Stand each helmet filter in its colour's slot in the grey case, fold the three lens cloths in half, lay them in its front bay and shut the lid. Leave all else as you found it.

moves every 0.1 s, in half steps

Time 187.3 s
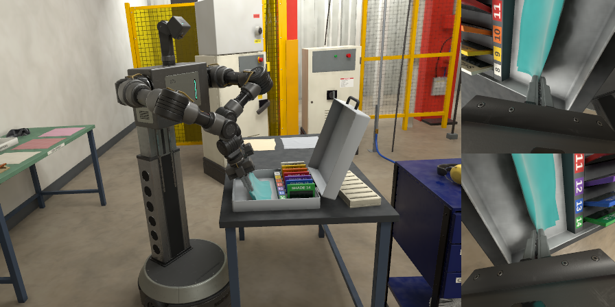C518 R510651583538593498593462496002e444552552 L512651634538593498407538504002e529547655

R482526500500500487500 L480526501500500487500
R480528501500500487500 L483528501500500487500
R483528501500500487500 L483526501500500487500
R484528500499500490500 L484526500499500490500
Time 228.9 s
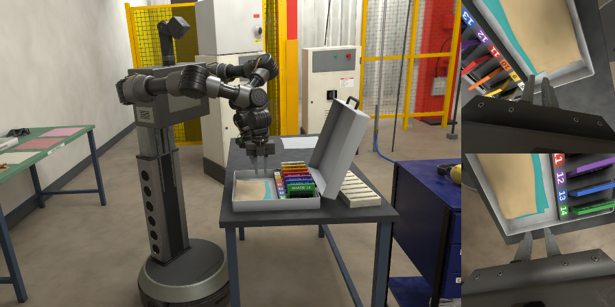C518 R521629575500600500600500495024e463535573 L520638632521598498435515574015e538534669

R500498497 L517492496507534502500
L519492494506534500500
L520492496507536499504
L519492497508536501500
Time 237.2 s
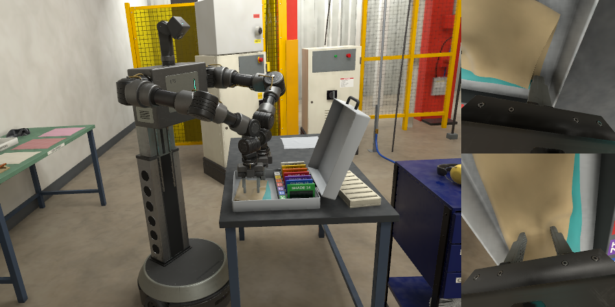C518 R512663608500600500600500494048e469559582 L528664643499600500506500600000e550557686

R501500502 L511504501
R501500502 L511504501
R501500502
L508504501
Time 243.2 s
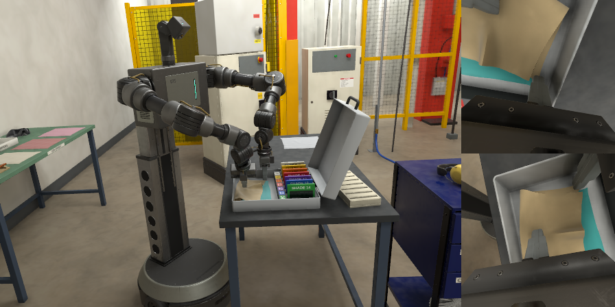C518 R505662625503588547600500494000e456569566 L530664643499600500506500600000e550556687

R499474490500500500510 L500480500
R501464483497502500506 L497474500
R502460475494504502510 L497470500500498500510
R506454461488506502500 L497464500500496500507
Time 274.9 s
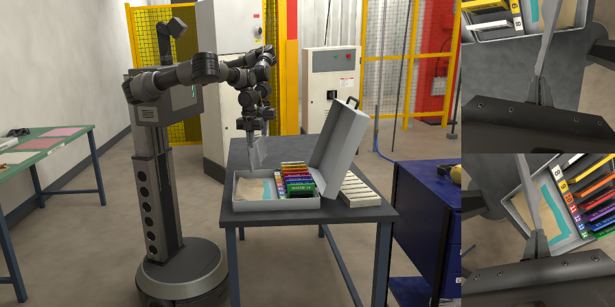C518 R513616621500600500592500460002e472524582 L534616668500600500408500540002e545524723

R500500500 B506497454
B506497458
R500498503 L498498504 B505497464
B504497469
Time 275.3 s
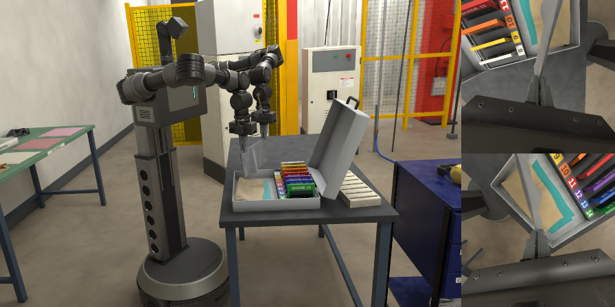C518 R505616608500600500586500449002e460524574 L532616652500600500414500551002e550524705

B503497473
L501500502 B503497479
B502497486
R501500502 L501500504 B502497493
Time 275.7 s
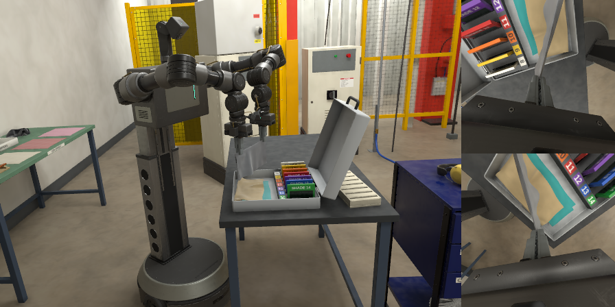C518 R501616601500600500583500444002e453524571 L530616644500600500417500556002e551524696

hold
hold
hold
hold
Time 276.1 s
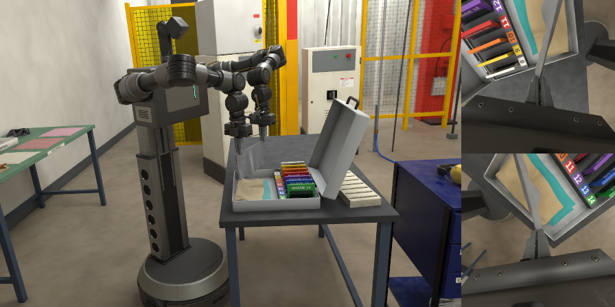C518 R501616602500600500583500444002e453524571 L530616644500600500417500556002e552524696

B500500500
hold
hold
hold
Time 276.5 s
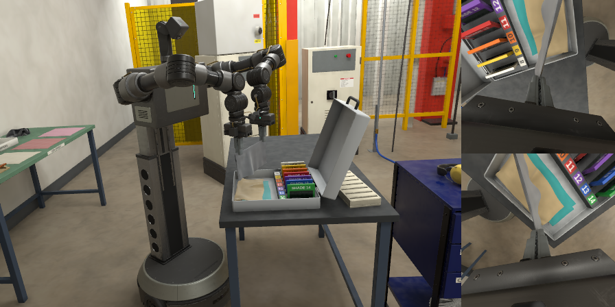C518 R501616602500600500583500444002e453524571 L530616644500600500417500556002e551524696

R500500500
hold
hold
hold
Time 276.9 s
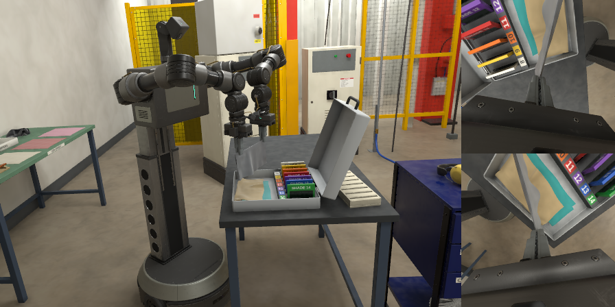C518 R501616601500600500583500444002e453524571 L530616644500600500417500556002e551524696

hold
hold
hold
hold
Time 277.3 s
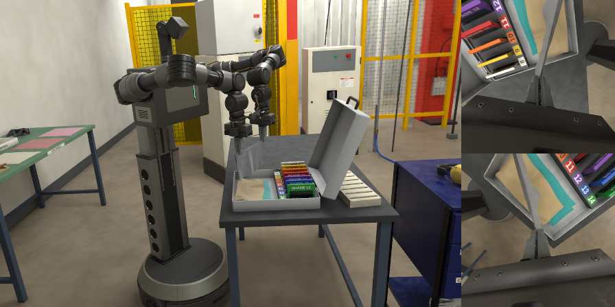C518 R501616602500600500583500444002e453524571 L530616644500600500417500556002e552524696

hold
hold
hold
hold
hold
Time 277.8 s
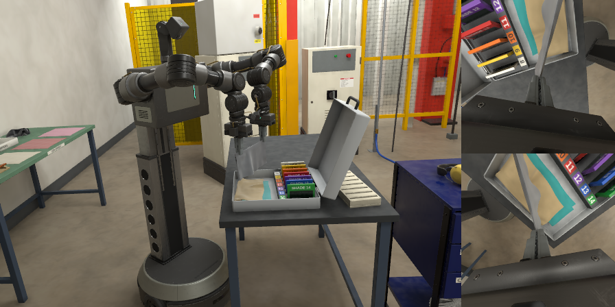C518 R501616602500600500583500444002e453524571 L530616644500600500417500556002e552524696

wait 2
R502500499
R506500495500496500500 L500500497500496500500
R512500490500492500500 L500500494500492500500e495490494
R523500483500486500500 L501502492500486500500e490484488
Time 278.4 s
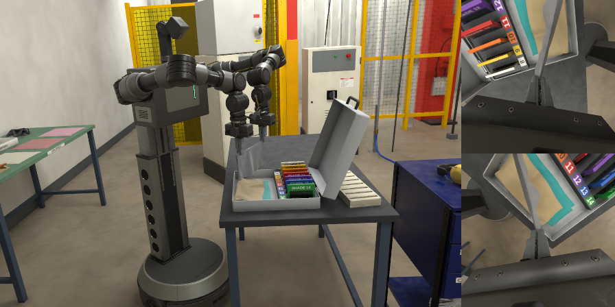C518 R502616601500600500584500446002e453524571 L530616644500600500416500554002e551524696

R533500477500482500500 L501500486500482500500
R541502471500478500500 L501502483500478500500
R545502467499474498500 L503502482500474500500
R547502465499472498500 L503502482500474500500
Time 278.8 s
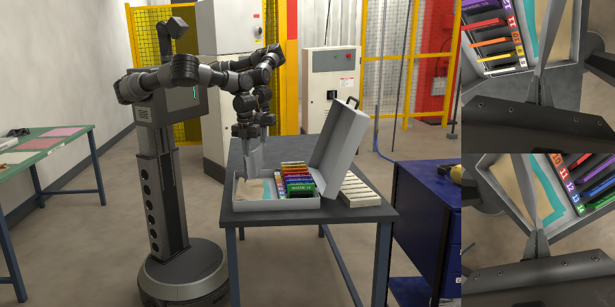C518 R510616595500600500591500459002e456525575 L530616641500600500409500541002e550523693

R548502467499474498500 L503502482500474500500
R547502465500474500500 L500502482500472500500
R547502465500474500500 L500502482499472498500e494502487
R547502465500474500500 L503502482499474498500e493502485
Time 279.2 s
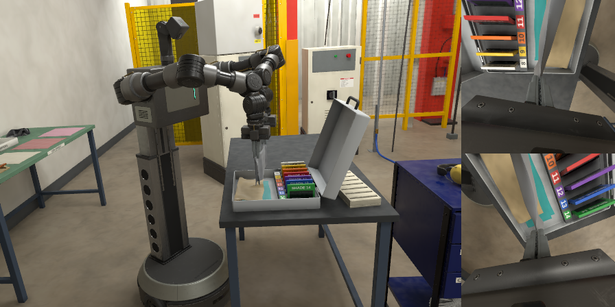C518 R519617588499600500597501477002e461526581 L531617637500600500403500523002e549524690

R547504468499474498500 L504502480500474500500e494504487
R542508472499478498500 L506508482498478501500e495508488
R538514473499482498500 L507516484500482500500e497516487
R530524477499488498500 L511524485500488500500e498518488
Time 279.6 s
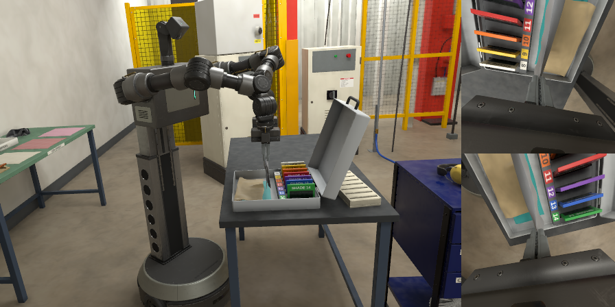C518 R528618582500600500600500492002e468530590 L532618633500600500400500507002e548526687

R524532482e523550530 L514532486e497522487
R518538487500498500500e519554529 L514538488e501526489
R513542491 L512542492
R510540494 L510540497
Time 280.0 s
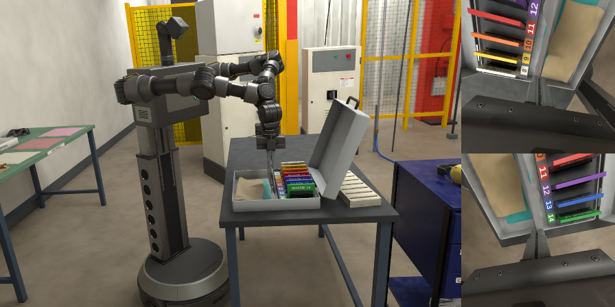C518 R532626579500600501600500495002e472541596 L535626631500600500400500505002e547531685

R509536498499498498500 L509536498
R506528498 L506528500
R503520497 L503518500
R502508499 L500508500
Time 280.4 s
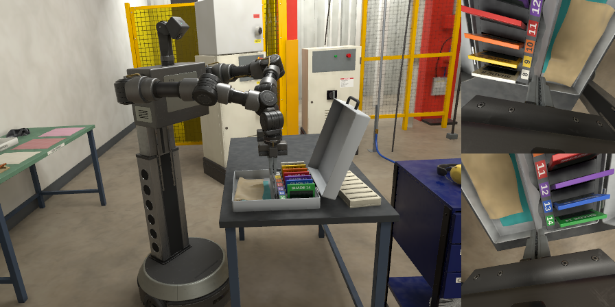C518 R533632579500600500600500496002e473547598 L536632630500600500400500505002e548536684

R500502500
hold
hold
hold
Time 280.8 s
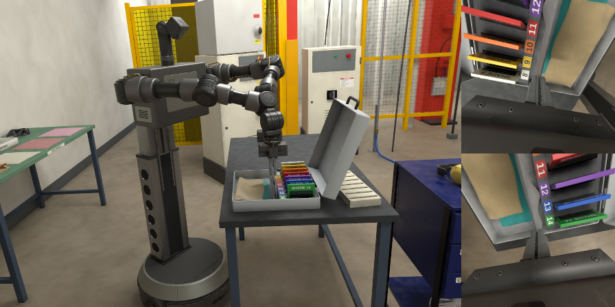C518 R534632579500600500600500496002e473547599 L536632630500600500400500505002e547536684

hold
hold
hold
hold
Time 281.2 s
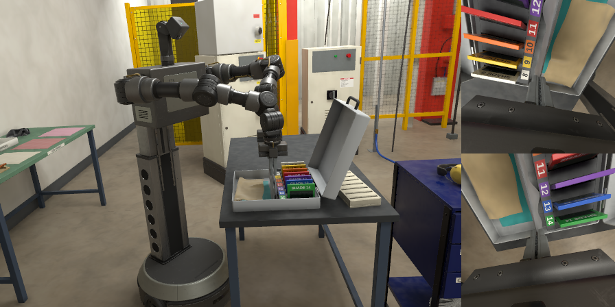C518 R534632579500600500600500496002e473547599 L536632630500600500400500505002e547536684

hold
hold
hold
R500502500 L500504500
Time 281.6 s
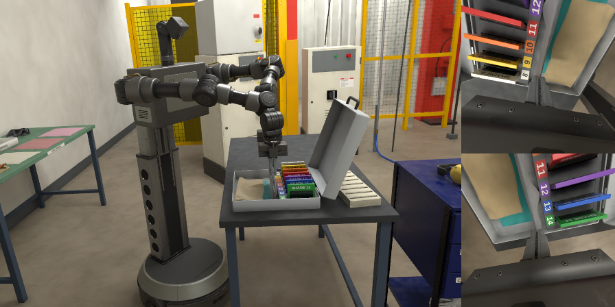C518 R534632579500600500600500496002e473547599 L536632630500600500400500505002e547536684

R500506500 L501508502
R502514499 L501512502
R502518499 L501516502499498498500
R496520498499500498500 L496518501500498497500
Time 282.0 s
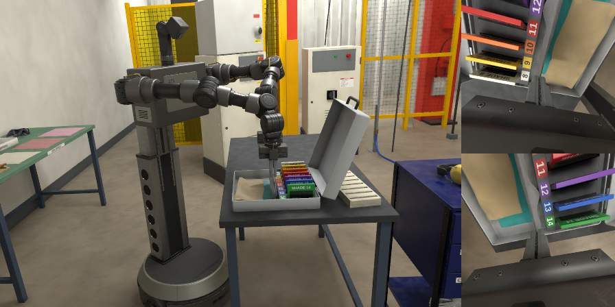C518 R534634579500600500600500496002e473549600 L536634630500600500400500505002e548538684

R489518499499502496500 L488518502500500494500
R479514500498502491500 L480512501501500492500
R473508499500500487500 L474510501500500487500
R470506499500498487500 L469508500500500487500
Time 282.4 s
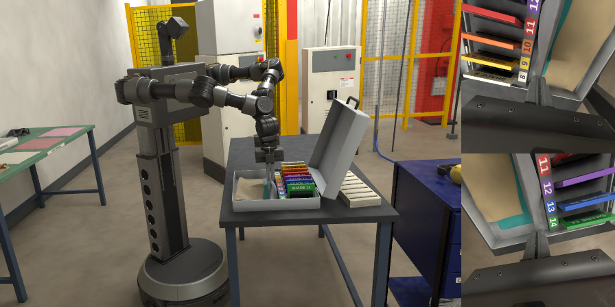C518 R530638579505600499600495495002e468546588 L533637631506600500400506504002e546539681

R469506500500498487500 L467510502500500487500
R470510502498500486500 L469512503500500487500
R470512502500500484500 L471514503500500487500
R470516502501500486500 L471516503500500487500
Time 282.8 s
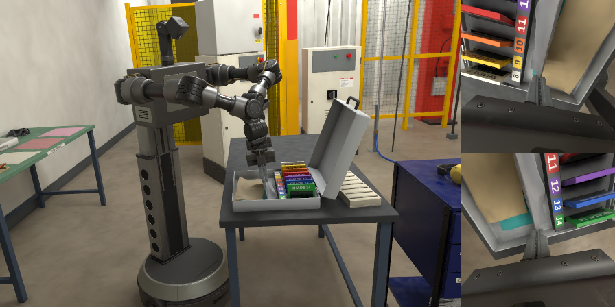C518 R524640579515599499599485496002e459544573 L527640631515599499401515505002e543541676

R470516502501500486500 L470516502500500484500
R472518501500500487500 L471518503500500484500
R472518501498500486500 L473518502500500487500e469510463
R473520502498500486500 L476520502500500487500e465508462
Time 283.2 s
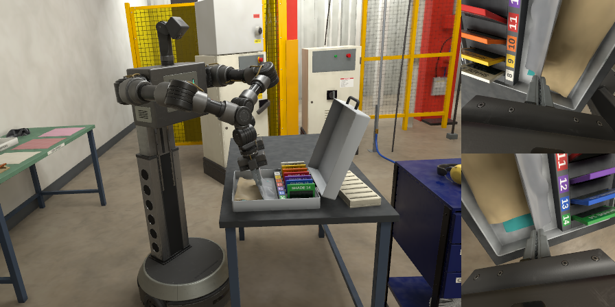C518 R519643580524597499597476496002e450546564 L521643631524597499403524505002e538543670

R474522501498500486500 L476520502501500486500
R474524501501500486500 L476522502500500484500
R476522499501500486500 L476522499498500486500e459514461
R477526501500500487500 L477526501498500486500e459516461
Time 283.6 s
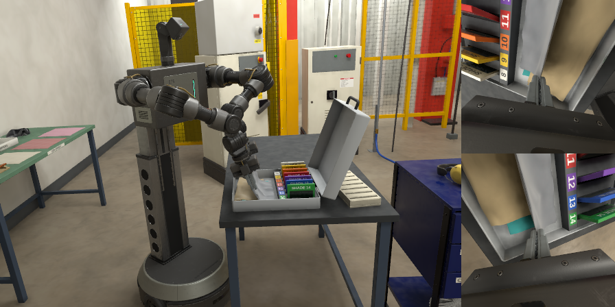C518 R514648580534594499594466496002e443550558 L516648631534594498406534504002e530546662

R480526501498500486500 L479526503500500487500
R480528501498500486500 L481526503500500487500
R482528500500500487500 L483526501500500487500
R482528500501500489500 L483526501500500487500
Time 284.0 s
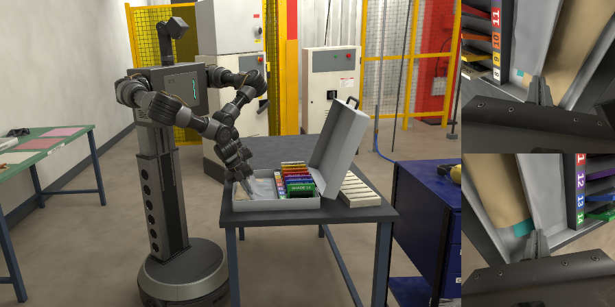C518 R510653580542591498591458496002e436556554 L512653631542591498409542504002e522551656

R483526501499500490500 L483528501501500489500
R483524501499500493500 L484526503
R487522500499500496500 L486522502499498496500
R490516501 L491514502
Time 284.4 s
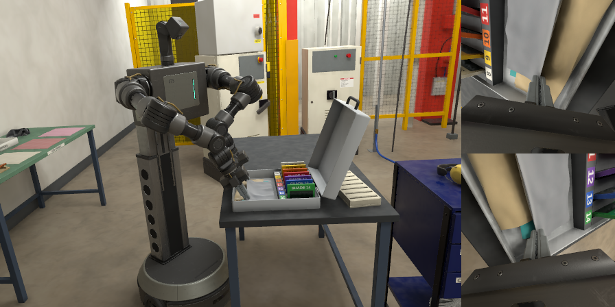C518 R507658580547588498588453496002e432561552 L509658631547588498412547504002e516557652

R494510500 L494510502500500500500
R497504500
L498502501
hold
hold
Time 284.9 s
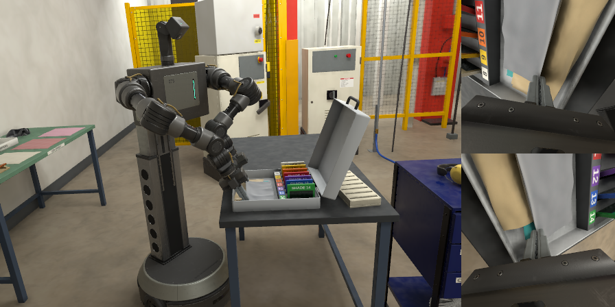C518 R506660580547588498588453496002e431562551 L508660632547588498412547504002e515558652

R500500500500500500518 L500500500500500500518
hold
hold
hold
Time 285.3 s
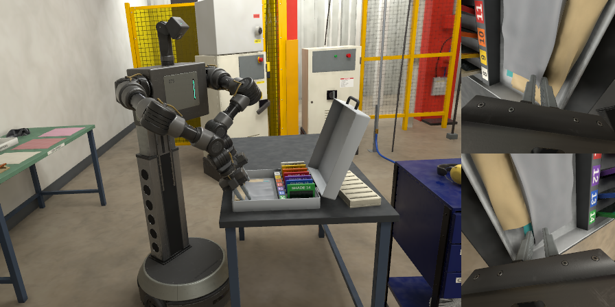C518 R506660580547588498588453496020e431562551 L508660632547588498412547504018e515558652

hold
hold
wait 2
R498496501500500500480 L498496501500500500480
R496490501 L497490500
